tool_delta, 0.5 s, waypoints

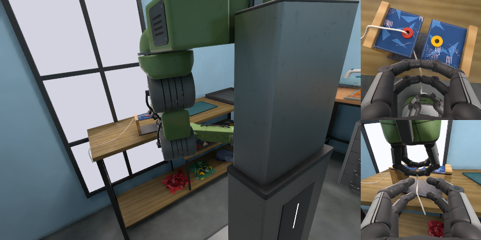R -140 398 961, -62 4 78, 78 0 62, 23, tips 18 -19 146, 18 19 146, -18 19 146, -18 -20 146. L -194 380 1017, -28 87 42, 83 0 55, 0, tips 18 6 131, 18 -5 132, -18 -6 132, -18 7 132. Base. Camera 1290, -4 38 92, 99 11 0

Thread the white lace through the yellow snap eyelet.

R500500500501499500501t500500500i500500500m500501500r500499500 L500500499t500491494i500514491m500514491r500485491 B500500500
